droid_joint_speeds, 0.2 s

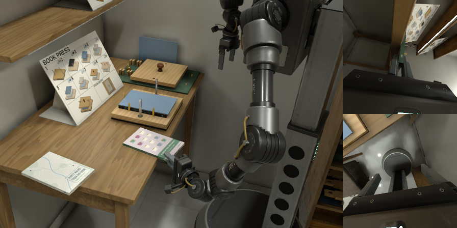R joints 112 -2 -128 142 -47 -13 -139, 298 -109 212, 0 0 -100, 0 -100 0, 110. L joints -32 40 -25 77 29 52 130, 287 399 5, 90 -43 0, 0 0 100, 10. Torso joints 825. Base. Camera -248 1366 854, 41 -75 -51, -86 -51 6

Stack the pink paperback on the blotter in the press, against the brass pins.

[0.00, 0.00, 0.00, 0.01, 0.00, -0.01, 0.00, 0.00, -0.13, 0.12, -0.02, 0.31, 0.08, -0.19, -0.02, 1.00, -0.001, 0.000, 0.000, 0.00]
